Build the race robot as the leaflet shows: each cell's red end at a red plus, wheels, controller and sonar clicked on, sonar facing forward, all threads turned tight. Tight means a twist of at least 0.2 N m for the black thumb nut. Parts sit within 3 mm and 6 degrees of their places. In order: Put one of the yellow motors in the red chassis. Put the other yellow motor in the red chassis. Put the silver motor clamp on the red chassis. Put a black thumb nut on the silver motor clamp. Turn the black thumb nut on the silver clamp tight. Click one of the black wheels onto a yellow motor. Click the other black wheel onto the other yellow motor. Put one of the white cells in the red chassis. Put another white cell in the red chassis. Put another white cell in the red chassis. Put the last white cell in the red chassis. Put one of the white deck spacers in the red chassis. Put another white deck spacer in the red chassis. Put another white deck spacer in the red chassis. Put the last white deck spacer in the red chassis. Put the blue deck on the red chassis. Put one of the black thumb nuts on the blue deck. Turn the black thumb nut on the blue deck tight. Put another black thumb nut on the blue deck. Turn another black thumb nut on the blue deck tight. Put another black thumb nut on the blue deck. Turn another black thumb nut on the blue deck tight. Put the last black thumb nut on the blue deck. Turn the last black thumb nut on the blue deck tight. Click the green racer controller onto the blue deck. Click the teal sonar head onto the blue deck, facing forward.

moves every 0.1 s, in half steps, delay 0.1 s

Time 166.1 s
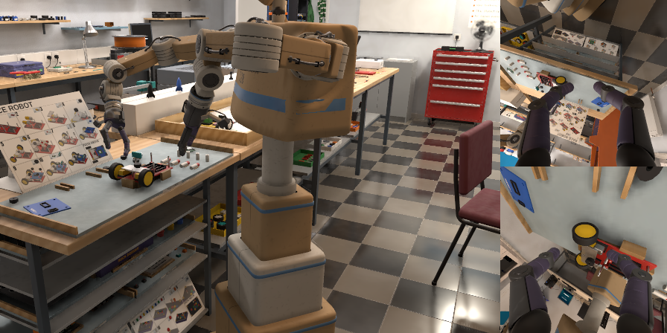C518 R385619647519577439541550576074t500454645i500545646e424538698 L459588553472589536473528408031t500524646i500477647e504518482

L549466406478502482500
L550466407478502482500e543456491
L550466407478502482500e547442495
L550466407478502482500e547432504
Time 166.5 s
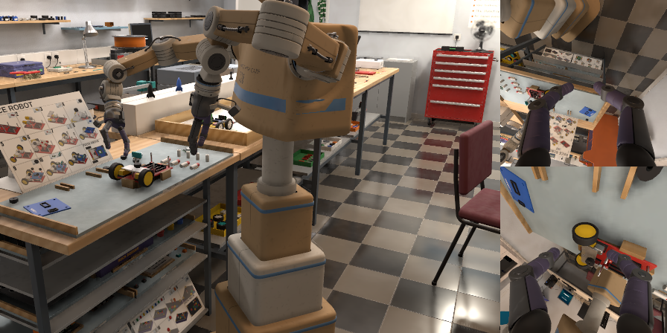C518 R385619647519577439541550576074t500454645i500545646e424538698 L469581534483596522474517405031t500524646i500477647e515510478

L548466408478502482500e546430510
L547466409477502484500e544432516
L545468413479502485500e538438522
L539472428482502486500e527454518
